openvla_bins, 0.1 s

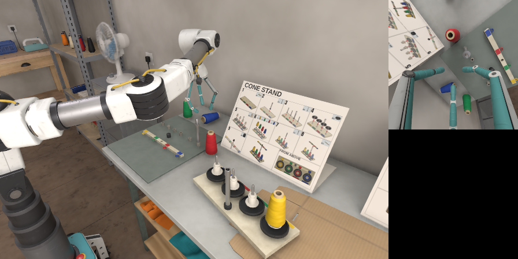R 39 -98 1071, 17 76 63, -90 -14 41, 53, tips 0 -33 199, 29 16 200, -29 16 199. Base. Camera 630, -6 -86 -50

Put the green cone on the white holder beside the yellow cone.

122 120 144 129 128 127 78 128 128 128 128 128 128 128 128 128 128 128 128
